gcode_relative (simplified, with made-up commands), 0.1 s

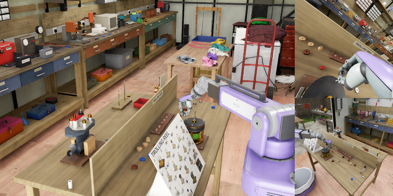R 522 -467 162, 0 0 -100, 95 -31 0, 9, tips 15 34 122, 24 57 122, 6 58 123, -8 28 64, -17 31 57. Base. Camera 124 1181 907, 33 -87 -36, -94 -35 0

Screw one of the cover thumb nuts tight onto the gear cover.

G91 G1 X-3.7 Y0.3 Z0.7 A0.0 B0.2 C1.8 S0.0
